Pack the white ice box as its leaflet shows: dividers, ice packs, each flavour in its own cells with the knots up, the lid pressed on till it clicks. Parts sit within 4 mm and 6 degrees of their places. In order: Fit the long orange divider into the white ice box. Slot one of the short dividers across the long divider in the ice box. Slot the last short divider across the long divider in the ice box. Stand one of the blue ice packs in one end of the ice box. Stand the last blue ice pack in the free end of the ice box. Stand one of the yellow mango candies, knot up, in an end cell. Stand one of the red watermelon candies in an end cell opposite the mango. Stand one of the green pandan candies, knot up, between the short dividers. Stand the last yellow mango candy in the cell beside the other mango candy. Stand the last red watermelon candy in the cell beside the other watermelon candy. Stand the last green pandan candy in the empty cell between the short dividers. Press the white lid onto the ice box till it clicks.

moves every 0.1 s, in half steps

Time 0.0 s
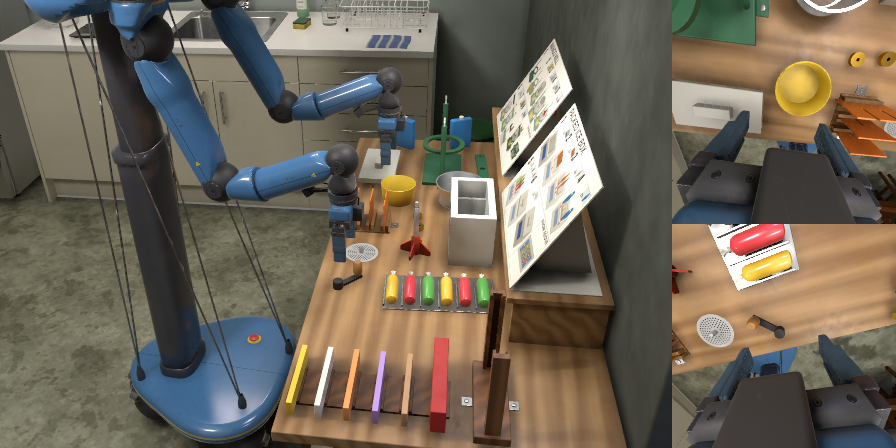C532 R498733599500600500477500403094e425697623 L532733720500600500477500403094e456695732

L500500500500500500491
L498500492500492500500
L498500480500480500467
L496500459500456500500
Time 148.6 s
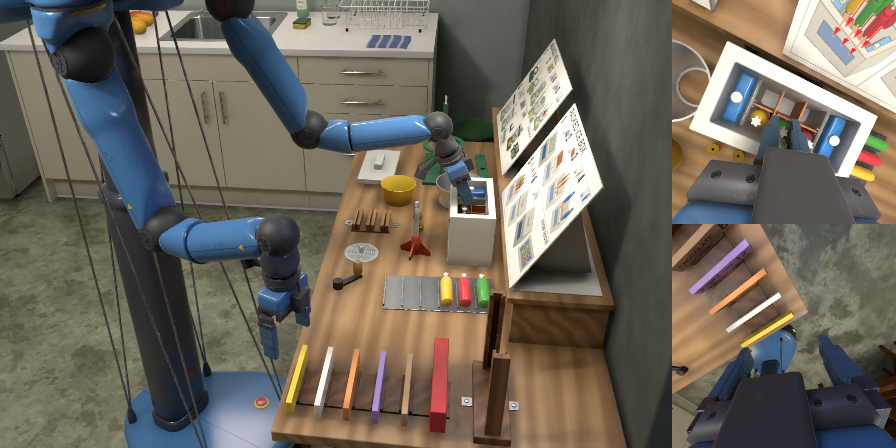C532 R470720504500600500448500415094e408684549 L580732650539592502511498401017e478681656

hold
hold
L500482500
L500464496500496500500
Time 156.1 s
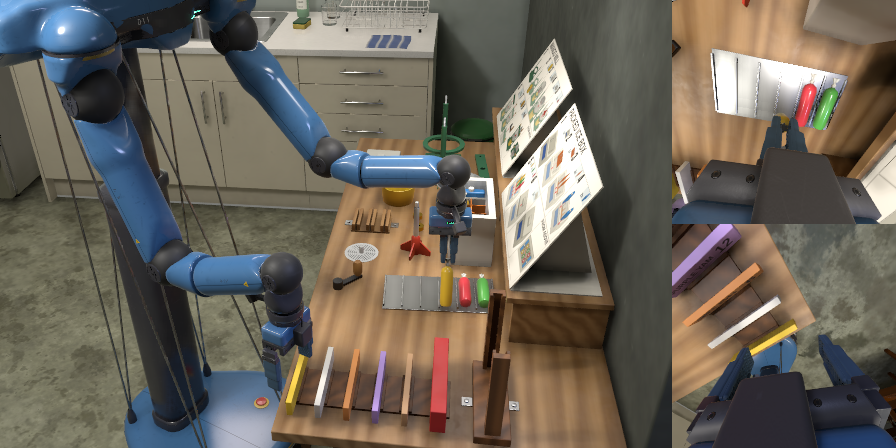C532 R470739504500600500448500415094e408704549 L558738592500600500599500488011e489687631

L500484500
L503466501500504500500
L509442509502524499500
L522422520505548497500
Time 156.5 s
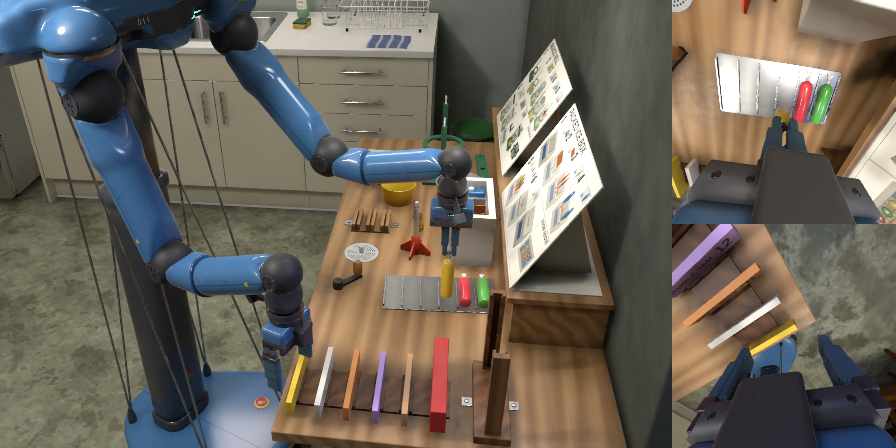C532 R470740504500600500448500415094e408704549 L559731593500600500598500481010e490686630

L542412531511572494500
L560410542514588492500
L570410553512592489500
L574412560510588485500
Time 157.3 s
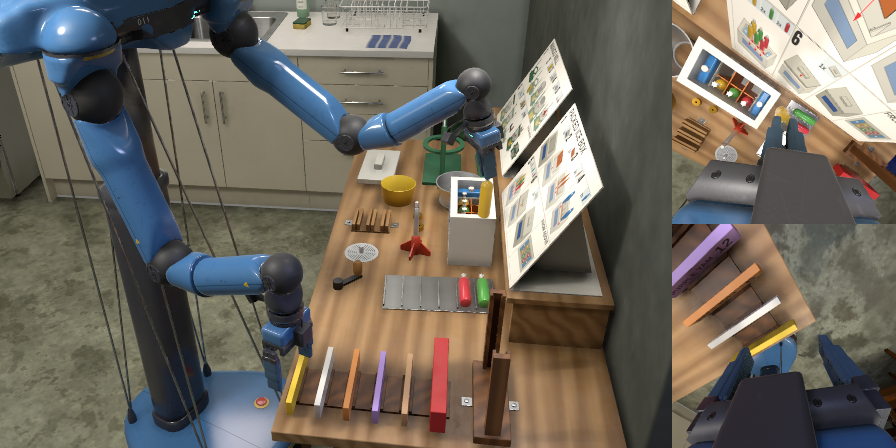C532 R470740504500600500448500415094e408704549 L585695620524597504524498403010e504677639

L520488624505522484500
L514506625505514484500
L509520616501508486500
L503524601500504488500
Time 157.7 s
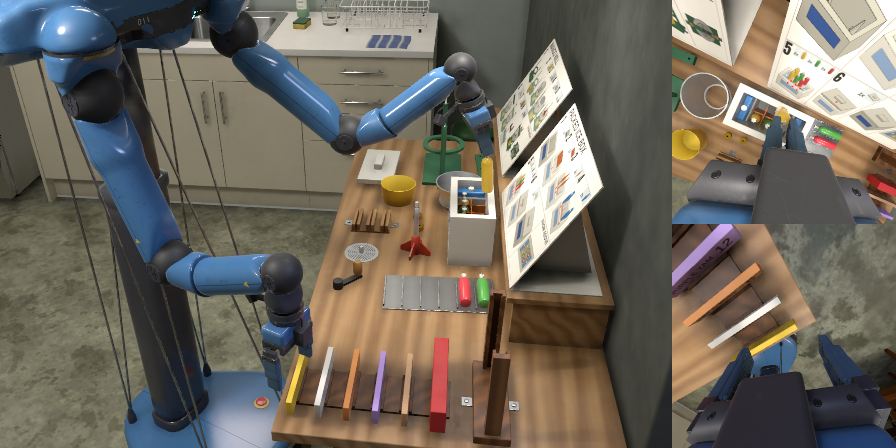C532 R470739504500600500448500415094e408704549 L589695647536593502511498401011e501684653

L501520572502500492500
L501512543502500495500
L501504518
hold
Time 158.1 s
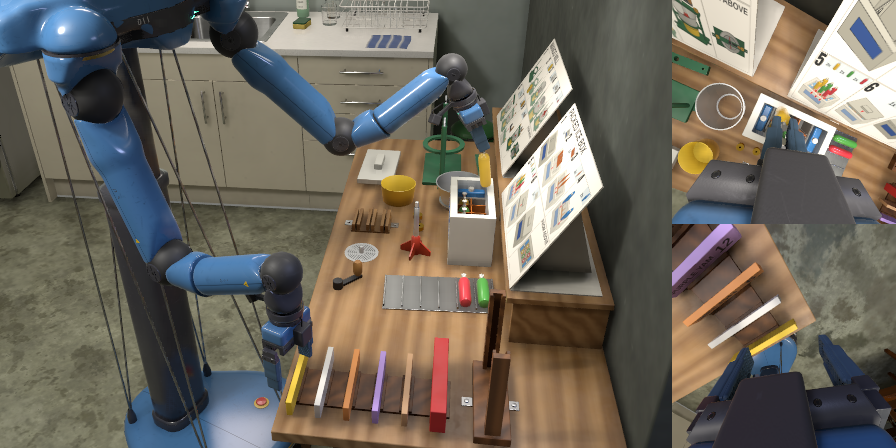C532 R470739504500600500448500415094e408704549 L589698659540591502511498401011e497687659

hold
hold
L498500501499500507500
L498502501498500517500
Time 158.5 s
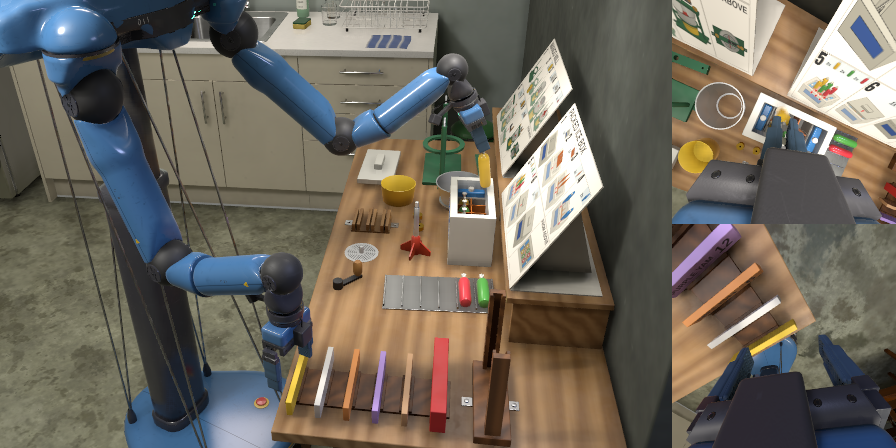C532 R470740504500600500448500415094e408704549 L589699658538592502511498401011e498686659

L498514501497500520500
L500530500498500517500
L500546500
L500558500499498503500
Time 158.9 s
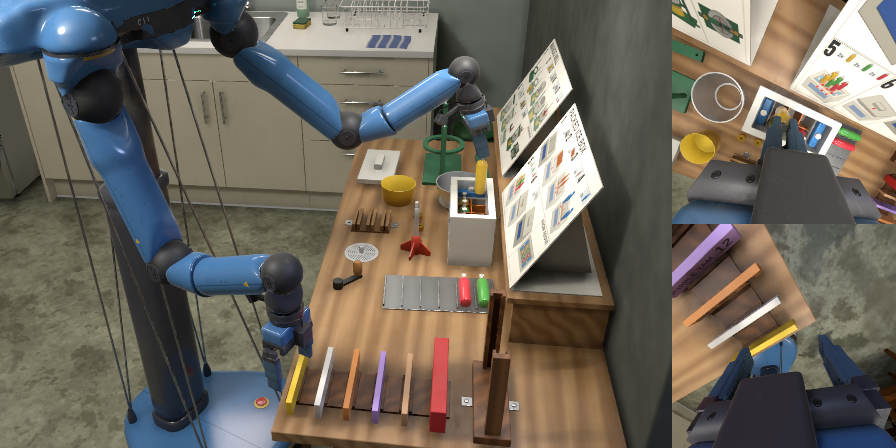C532 R470740504500600500448500415094e408704549 L589705658527596501511498401011e501684659

L498566501
L498566501
L496568500501502497500
L496568500500502496500
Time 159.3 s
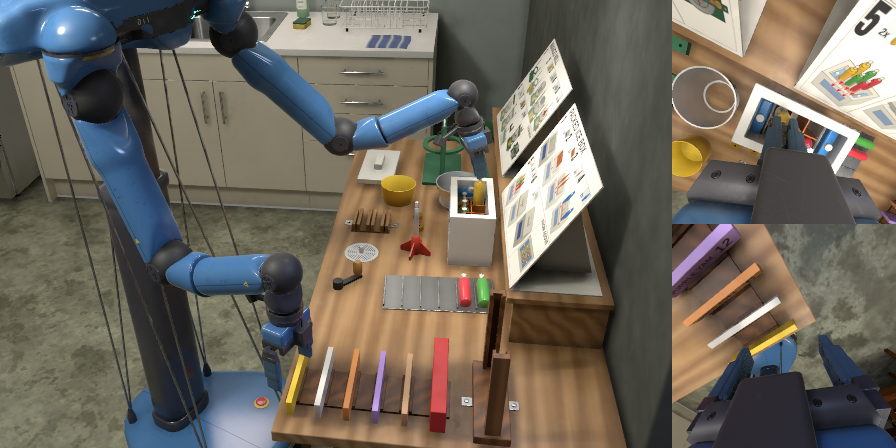C532 R470739504500600500448500415094e408704549 L589720659527596501511498401011e496688659

L496558500500500496500
L496544500
L497532499499500498500
L498526501499500498510
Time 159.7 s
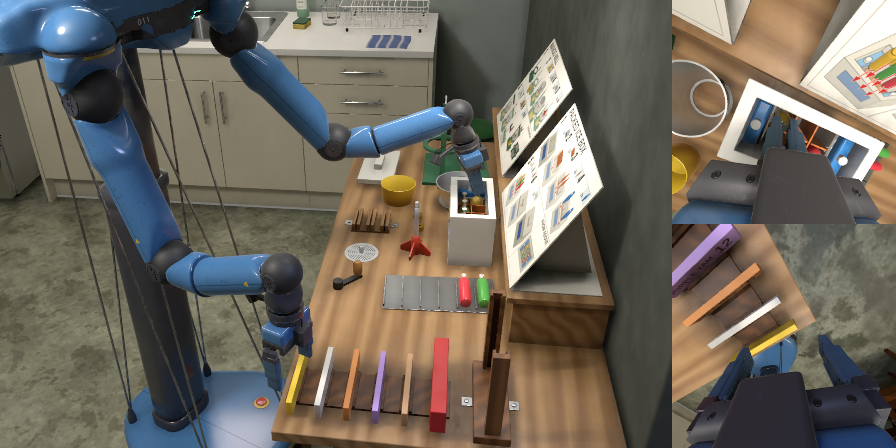C532 R470740504500600500448500415094e408704549 L588731659529596500511497401011e492691659

L498514501500500500506
L500502500500500500500
hold
hold
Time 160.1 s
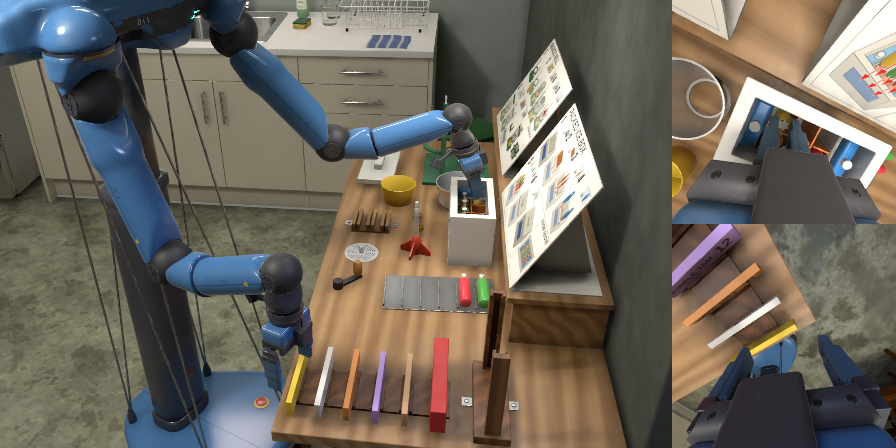C532 R470740504500600500448500415094e408704549 L588733659530596500511497401017e492692660

hold
hold
hold
L500484500
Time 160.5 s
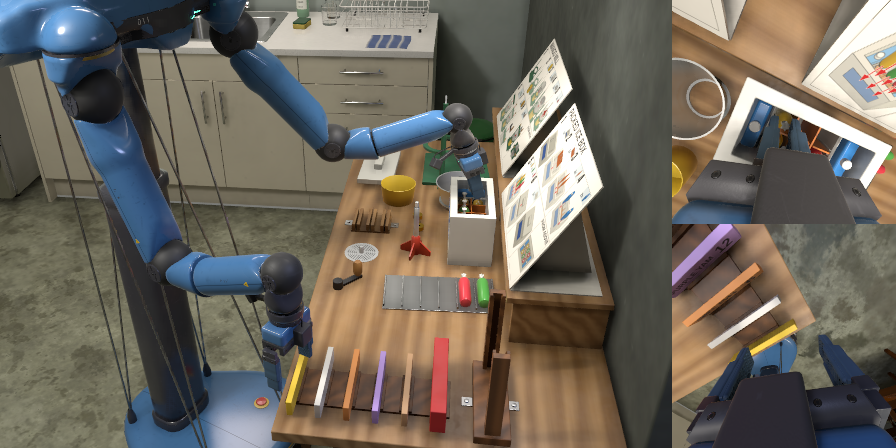C532 R470740504500600500448500415094e408704549 L588733659530596500511497401017e492692660

L499466498500498500500
L496450484496490502500
L491444464489478506500
L486450428481462511500
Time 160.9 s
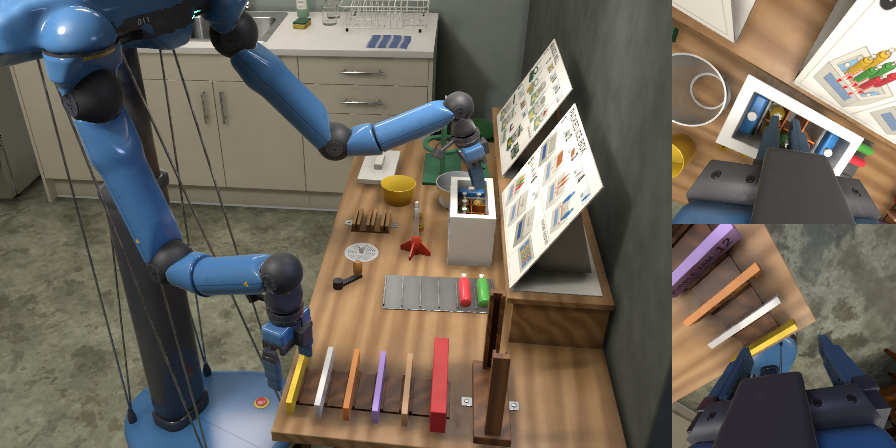C532 R470739504500600500448500415094e408704549 L587723655528596499520493402017e494690658

L481462394473448517500
L475478375469442522500
L470494370471440525500
L466516375475438530500
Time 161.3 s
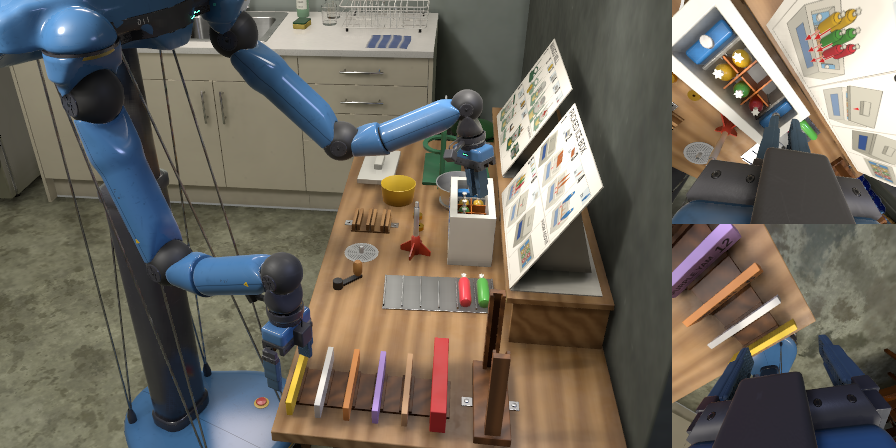C532 R470740504500600500448500415094e408704549 L582718629516598488560481422017e498686649

L467538386482434530500
L469572414497432527500
L471598443509436520500
L476608470517444514500
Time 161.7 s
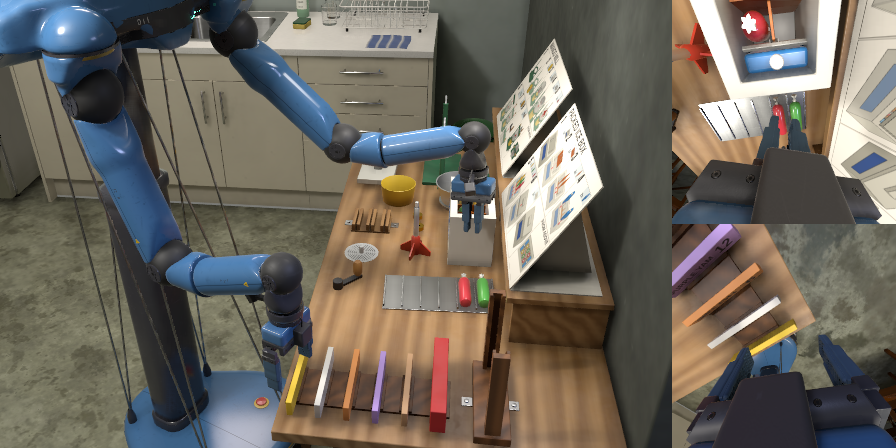C532 R470740504500600500448500415094e408704549 L575733609502599489592493462017e498683640

L480604488518454508500
L486576496513470502500
L491544500507484501500
L496518502
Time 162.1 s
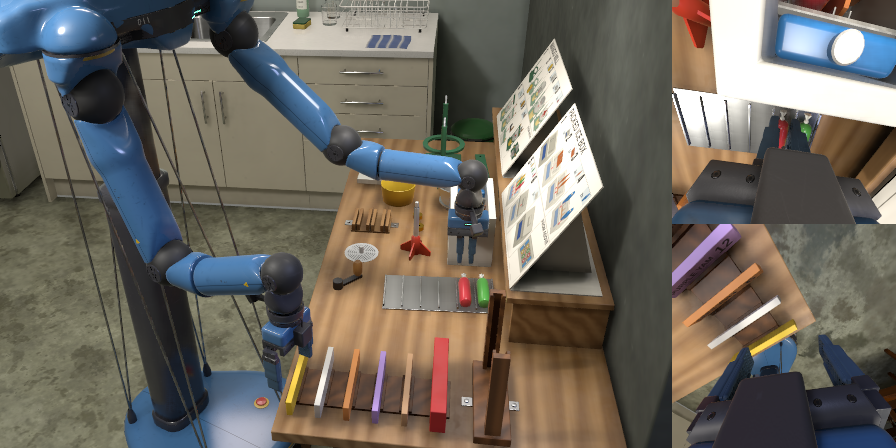C532 R470740504500600500448500415094e408704549 L572750607499600499599500486017e498682636

L501504502502498499500
hold
L500498500
L498500501
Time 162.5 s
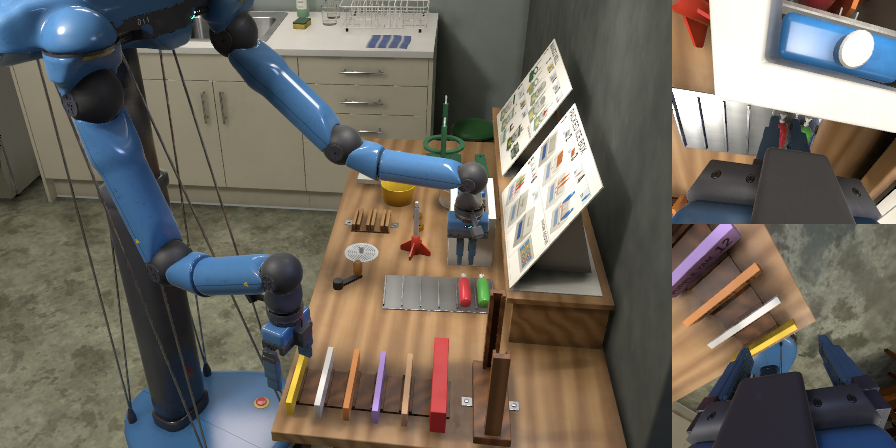C532 R470740504500600500448500415094e408704549 L572751607500600500599500487017e498682636

L498510501
L498520501499498498500
L498534501
L498542501
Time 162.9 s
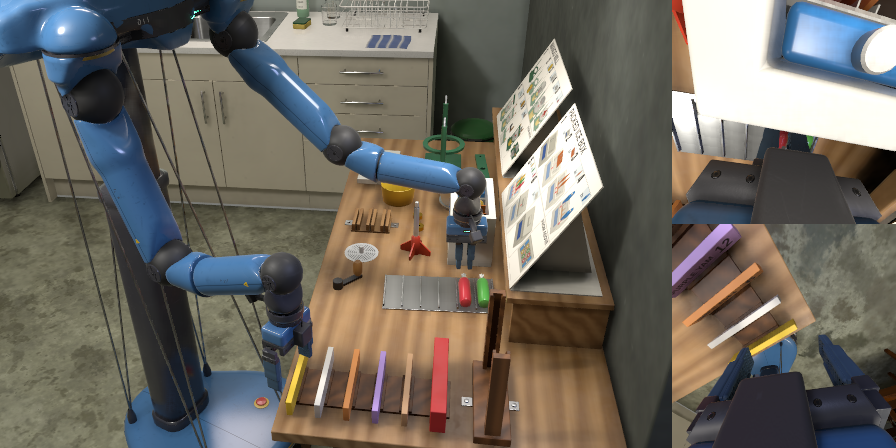C532 R470739504500600500448500415094e408704549 L571756608500600500599500488017e498682636

L500536500
L500526500
L499514498
L500506500
